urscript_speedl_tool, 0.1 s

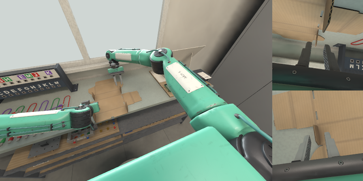R -135 466 542, 15 90 -42, -94 0 -35, 30. L -280 468 338, -27 61 74, -94 0 -34, 26. Base. Head -20 45. Camera 1355, 0 71 70, 100 0 0

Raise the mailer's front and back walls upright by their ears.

speedl(in_tool([-0.050, -0.013, 0.075, -0.01, 0.16, -0.01]), a=5) # right
rq_move(185) # right
speedl(in_tool([0.080, 0.013, -0.101, 0.01, -0.99, 0.03]), a=5) # left
rq_move(188) # left
set_base([0.000, 0.000, 0.00])
set_head([0.00, 0.00])
